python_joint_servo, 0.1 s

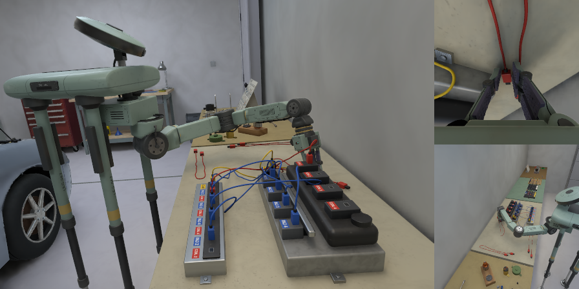R joints -54 94 78 84 82 83 -162, 840 59 25, 22 -25 -94, 76 66 1, 23. Torso joints 592. Base. Camera 807 -945 447, -30 91 -29, 96 29 -8
arm.servo_j([-0.941, 1.637, 1.369, 1.467, 1.424, 1.453, -2.826])
arm.gripper.move(0.023)
torso.move(0.592)
base.move(0.000, 0.000, 0.000)

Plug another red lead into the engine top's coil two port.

arm.servo_j([-0.939, 1.635, 1.368, 1.466, 1.423, 1.451, -2.828])
arm.gripper.move(0.022)
